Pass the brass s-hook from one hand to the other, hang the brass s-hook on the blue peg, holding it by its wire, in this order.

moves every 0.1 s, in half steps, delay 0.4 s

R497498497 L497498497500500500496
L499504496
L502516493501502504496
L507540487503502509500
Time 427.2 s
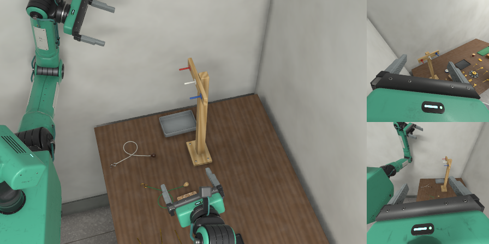C552 R501775417471529591594489534110e491838325 L441767550595529488478534409110e373840574

L513564482502504514496
L518588478502506517500
L520604475504506521496
L519610474504506524500
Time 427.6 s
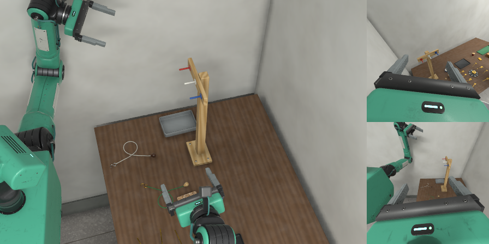C552 R501775417471529591594489534110e491838325 L442771550594532488476534409102e373842574

L519614471502508526496
L518612472504508524500e488558478
L518612472504508524496
L516612471504508527500
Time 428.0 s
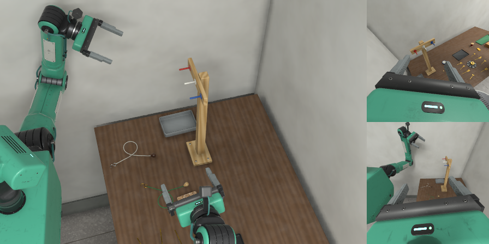C552 R501775417471529591594489534110e491838325 L447792545588546485468532411094e375854571

L516612471504508527495e458530482
L516612471505508526500e451520483
L513612471504508527495
L513612471505510528500
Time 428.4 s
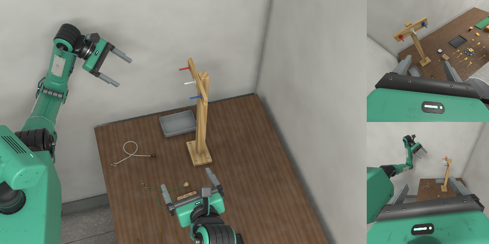C552 R501775417471529591594489534110e491838325 L451816540577561481457527414086e372866566

L515610469505510528496
L514610468505510528500
L511610468505510528495
L508610468505510528500
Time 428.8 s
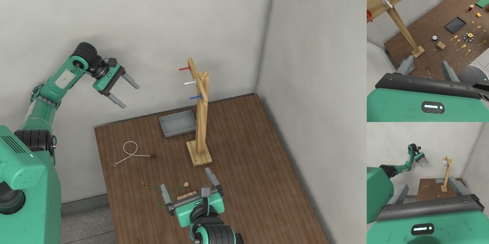C552 R501775417471529591594489534110e491838325 L454840534562575479447521418076e364871563

L508608468505510528494
L506610466505510528500
L508606468505508526495
L508608465505508520500
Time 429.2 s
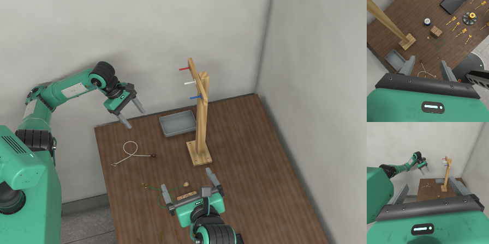C552 R501775417471529591594489534110e491838325 L457864528544587478438511422067e361870562

L508606465504506513494
L509606463501504507500
L509604463
L509598463501502501500
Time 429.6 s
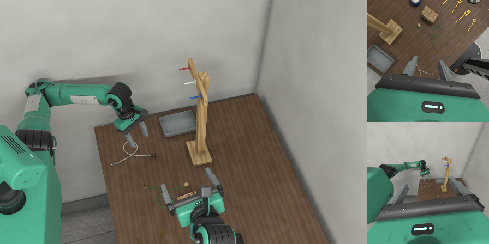C552 R501775417471529591594489534110e491837325 L459888521525594479432502427056e363864566

L506588466
L506564475501500499500
L503540483
L500520489
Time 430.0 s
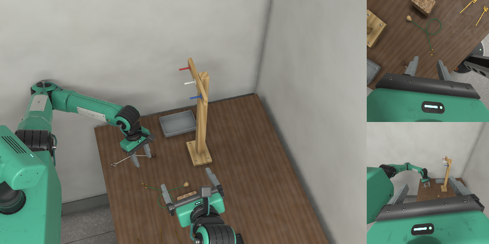C552 R501775417471529591594489534110e491837325 L460910513520596479430499429050e366869564

hold
hold
hold
hold
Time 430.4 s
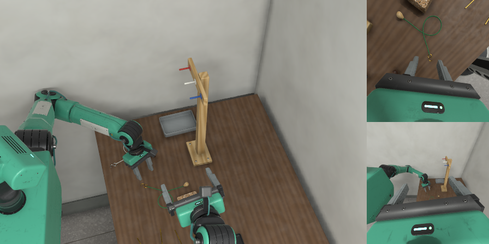C552 R501775417471529591594489534110e491837325 L461920510521596479430500429050e366875561

hold
L496496498
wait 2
L499498499500500500486
L499506496
L500518492500502500484
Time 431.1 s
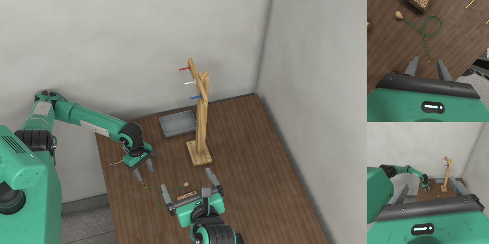C552 R501775417471529591594489534110e491838325 L461920510521596479430500429050e366875561

L503536486
L503550483
L503552483e503538475
L503546486e502534476
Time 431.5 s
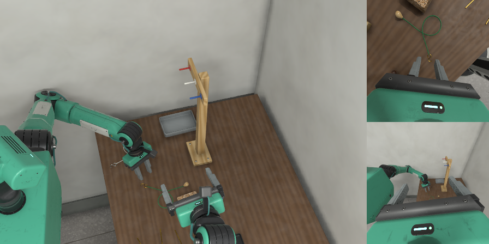C552 R501775417471529591594489534110e491838325 L461922509521596479430500429026e366876560

L500534492501502499500
L499524496
L497514497
L499508499
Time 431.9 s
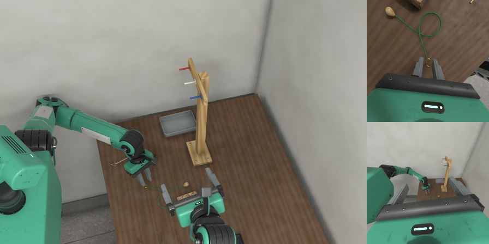C552 R501775417471529591594489534110e491837325 L462932506521596479429500429024e367882556

hold
hold
hold
L500502500500498500497
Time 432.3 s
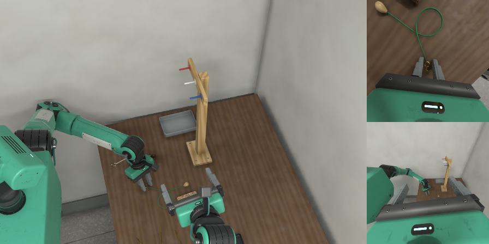C552 R501775417471529591594489534110e491837325 L462936505521596479429500430024e366884555

hold
hold
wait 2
L500502500501500499497
hold
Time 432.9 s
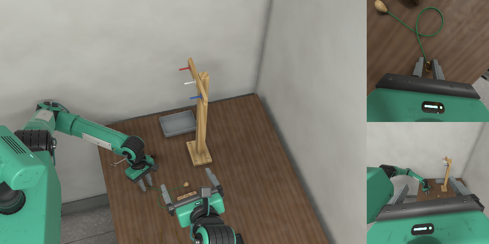C552 R501775417471529591594489534110e491838325 L462937505521596479429500430024e366884555

L501502501501500499497
hold
L503502503501500499497
hold
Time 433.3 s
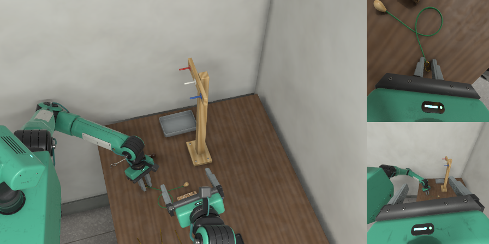C552 R501775417471529591594489534110e491838325 L462937505520596479429500430019e366884555

L500502500500500500497
hold
hold
hold
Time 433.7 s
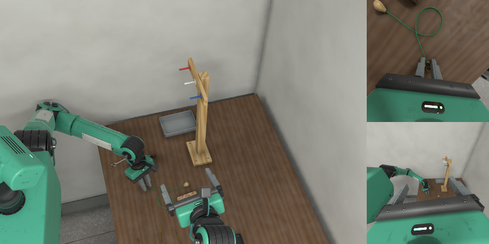C552 R501775417471529591594489534110e491838325 L462937505520596479429500430016e367884555

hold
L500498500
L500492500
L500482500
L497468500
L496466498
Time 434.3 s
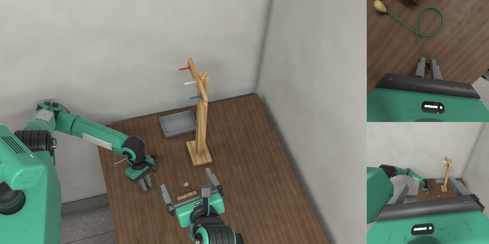C552 R501775417471529591594489534110e491838325 L462937505520596479429500430016e367884555

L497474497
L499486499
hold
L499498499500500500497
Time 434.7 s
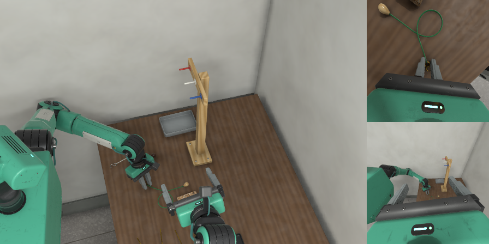C552 R501775417471529591594489534110e491837325 L463932506520596479429500430016e367882556

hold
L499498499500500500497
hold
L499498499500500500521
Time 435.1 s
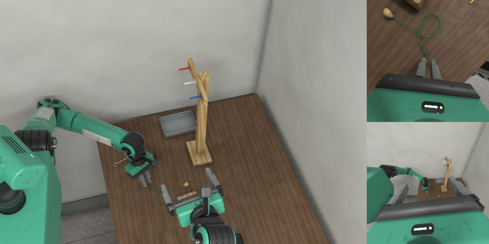C552 R501775417471529591594489534110e491837325 L463930506520596479429500430013e368881557

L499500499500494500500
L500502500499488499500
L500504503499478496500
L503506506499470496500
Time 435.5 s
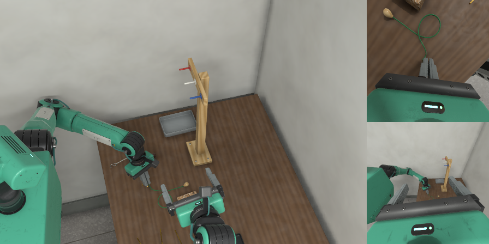C552 R501775417471529591594489534110e491837325 L463930505520596479429500430003e368881557

L504510504499464496500
L506512506499464496500
L504512504499468496500
L501512504499476496500
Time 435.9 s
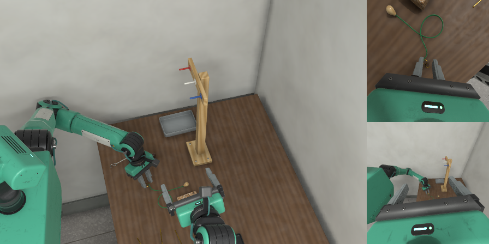C552 R501775417471529591594489534110e491837325 L463931506524595481437500422024e365883555

L499514501499486499500
L499516499500494500500
L499512499
L499506499
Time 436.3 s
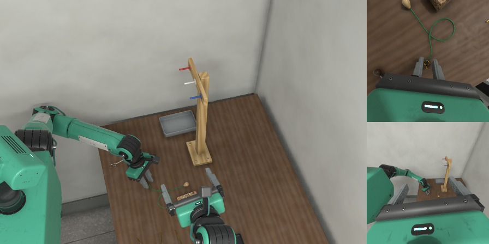C552 R501775417471529591594489534110e491837325 L464934507530594486458500409024e362888550

L499504499
hold
L499504499500500500500
hold
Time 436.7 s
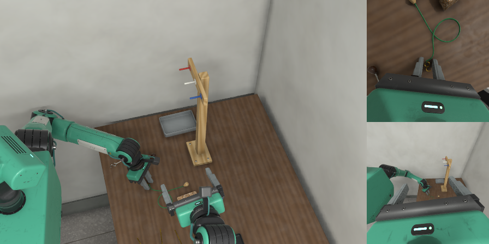C552 R501775417471529591594489534110e491837325 L464936507531594487462500408024e361889549

L499504499500500500497
hold
L499504501501500499497
hold
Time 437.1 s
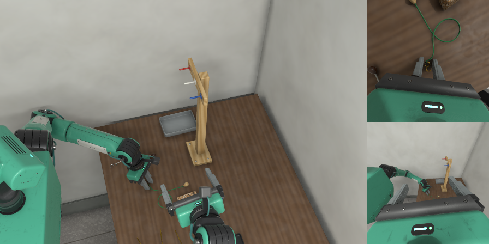C552 R501775417471529591594489534110e491838325 L464936507531594487462500408024e361889549

L500504503500500500497
hold
L500504503503500500497
hold
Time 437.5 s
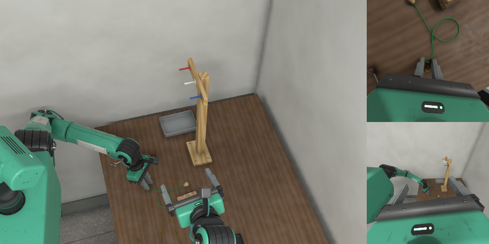C552 R501775416471529591594489534110e491838325 L464936507532594486462500408019e361889549

hold
L499504501500500500500
hold
hold
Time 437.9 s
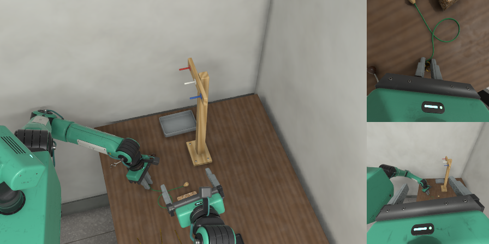C552 R501775417471529591594489534110e491838325 L464936507532594487462500408016e361889549

L499502501
L499500501
L499494499
L499488499
L497478497
L497474497
L499478499
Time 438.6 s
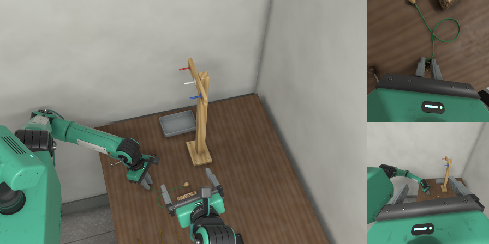C552 R501775417471529591594489534110e491838325 L464936507531594487462500408016e361889549

L499486499
L499492499
hold
hold
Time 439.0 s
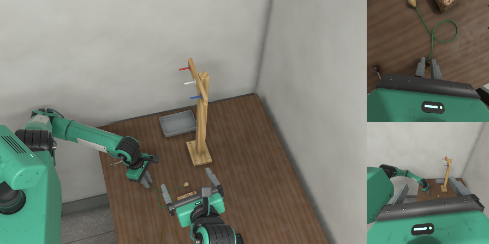C552 R501775417471529591594489534110e491837325 L464932507532594487462500408016e362888550

hold
L499490499499498501492
L499480499497494503492e507506496
L499464496496490504492e517506498
R496500498500500500494 L500448494493486507500e528504501
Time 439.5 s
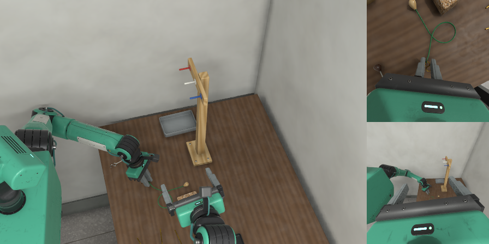C552 R501775417471529591594489534110e491837325 L464931507531594487462500408016e362888551

R493502504499502499500 L503426492490482512500e544504505
R487504512499504499493 L503412489487476515500
R477510525496508498500 L503398489485472517500
R467518537494514497492 L503390489484470518500e574466534
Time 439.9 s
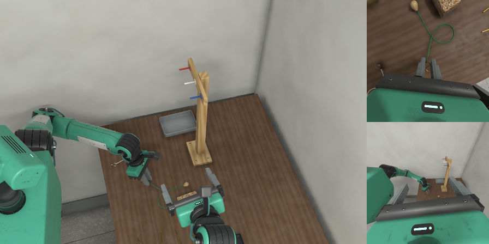C552 R501775417471529591594489534108e491838325 L464926507530594486467497406015e364888551

R455524548490518496500 L504386490483470519500e578426559
R452528557489520494492 L504382490483470519500e573402565
R455530560489520494500 L505384487483470519500e566396558
R456532558489522494491 L503384486481470518500e558400547
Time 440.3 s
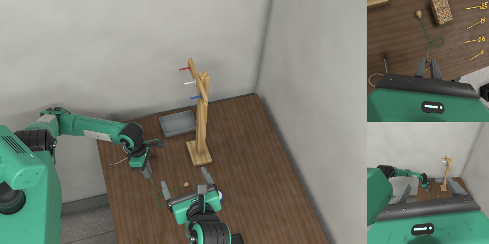C552 R498777421475531592595489530089e491837325 L466908505523596482485485402015e377886554

R459534558487524495500 L506382486481468518500e553410535
R462534558487524495492 L505382485481468518500e552422522
R466534557487524495500 L505384485483470519500e553430515
R473536556486524494491 L506384486483470519500e548438512
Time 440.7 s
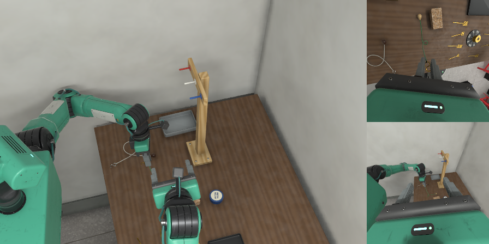C552 R489783433489539591598487517072e491833326 L467884503514596475509473404015e390866566

R479538553487524493500 L506384486483470519500e548438507
R483536549487524493492 L507386485481468518500e551450498
R488536545486526494500 L513394479481468518500e552456494
R493536545486526494492 L522402471483470519500e561464489
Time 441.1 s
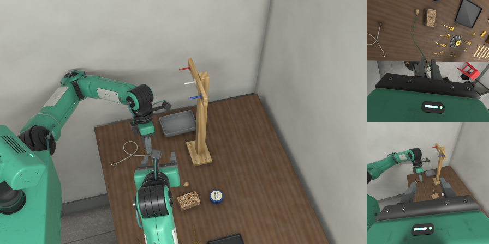C552 R482790446507548587599485501055e493825333 L468860501508594465535465413015e400850570

R499538542486524494500 L535418461484470518500e568464482
R506538538486524494491 L545432452484470518500e570468478
R510538534486526494500 L552448445484472515500e570480472
R513538534487526493500 L557458441484474515500e573490466
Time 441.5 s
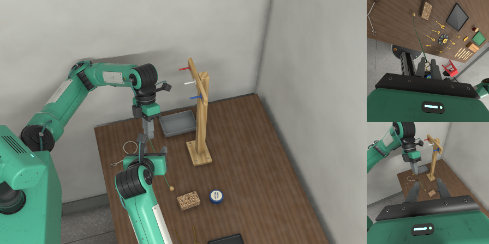C552 R480798457525556579597480484039e494817343 L471837498504589455558461429015e411840569

R516532529489522494500 L551474449487478512500
R515528522490518496500 L543482459490482510500
R511518514492514497500 L529486470494486506500
R506512506496510498500 L516490479497492503500
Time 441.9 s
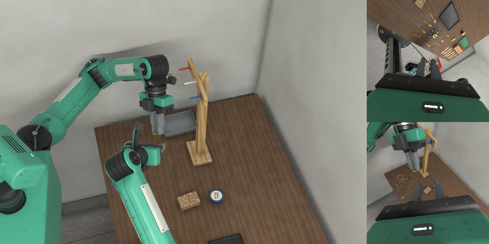C552 R482807466540562567591473470030e494810354 L481824488503584446576463447015e426835564

R501502501 L506494489
R499500499
hold
hold
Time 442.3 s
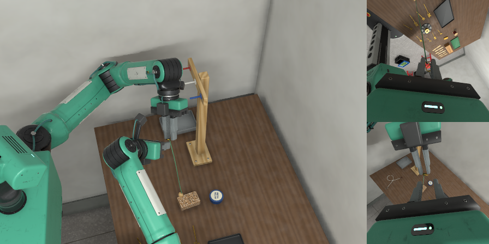C552 R485813471550565557586468461030e493808361 L490821481504581442584466459015e433834560

hold
L497498497
R496498496
R494496494 L497498494
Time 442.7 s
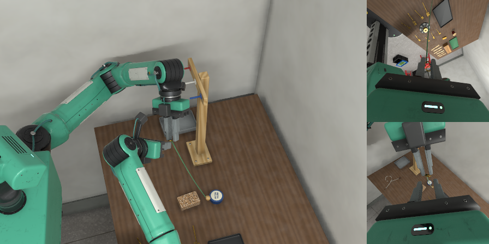C552 R485813471551565557586468460030e493808361 L490821480504581441585466459015e433834560

hold
hold
hold
hold
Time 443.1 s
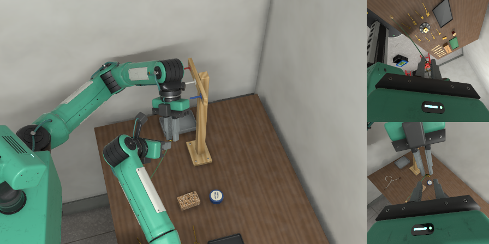C552 R485813471550565557586468460030e493808361 L490821480504581441585466459015e434834560

hold
hold
hold
hold
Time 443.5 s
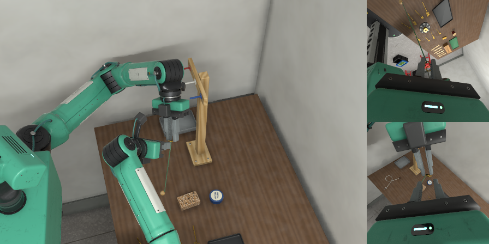C552 R485813471550565557586468460030e493808361 L490821480504581441585466459015e434834560

hold
hold
hold
hold
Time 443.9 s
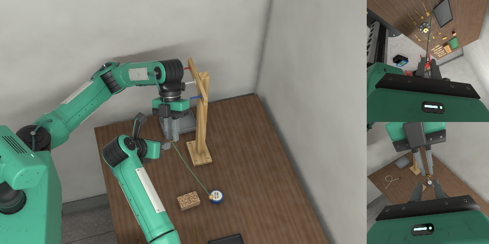C552 R485813471550565557586468460030e493808361 L490821480504581441585466459015e434834560

hold
hold
hold
hold
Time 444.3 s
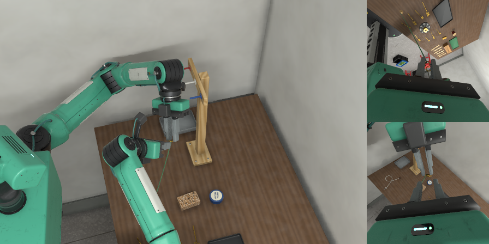C552 R485813471550565557586468460030e493808361 L490821480504581441585466459015e434834560

hold
hold
hold
hold
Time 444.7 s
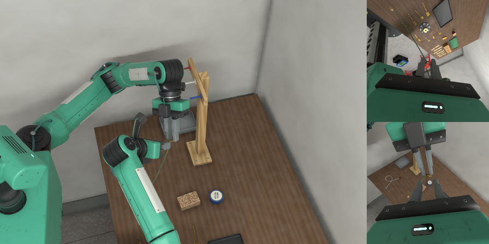C552 R485813471550565557586468460030e493808361 L490821480504581441585466459015e434834560

hold
hold
hold
hold
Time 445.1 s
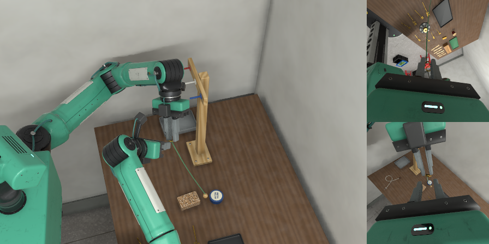C552 R485813471550565557586468460030e493808361 L490821480504581441585466459015e434834560

hold
hold
hold
hold
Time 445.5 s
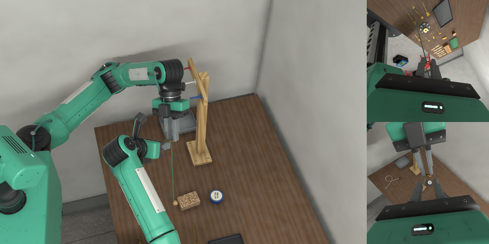C552 R485813471550565557586468460030e493808361 L490821480504581441585466459015e434834560

hold
hold
hold
hold
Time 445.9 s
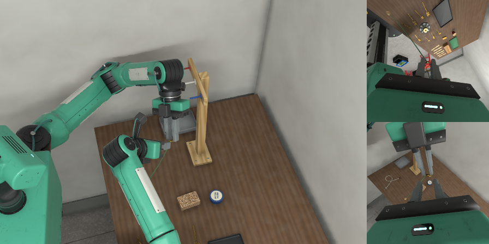C552 R485813471550565557586468460030e493808361 L490821480504581441585466459015e434834560

hold
hold
hold
hold
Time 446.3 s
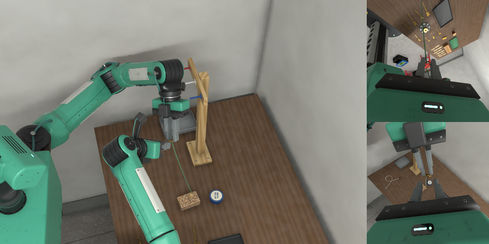C552 R485813471550565557586468460030e493808361 L490821480504581441585466459015e434834560

hold
hold
hold
hold
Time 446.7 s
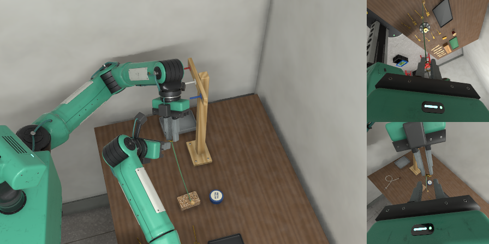C552 R485813471550565557586468460030e493808361 L490821480504581441585466459015e434834560

hold
hold
hold
hold
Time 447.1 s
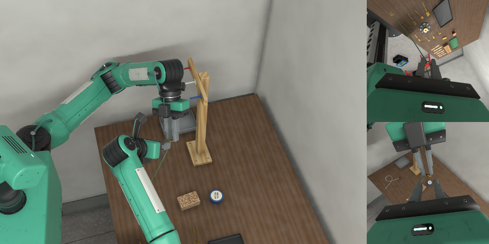C552 R485813471550565557586468460030e493808361 L490821480504581441585466459015e434834560

hold
hold
hold
hold
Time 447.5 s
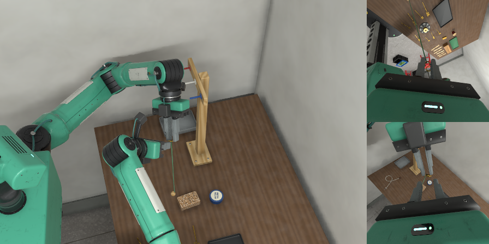C552 R485813471550565557586468460030e493808361 L490821480504581441585466459015e434834560

hold
hold
hold
hold
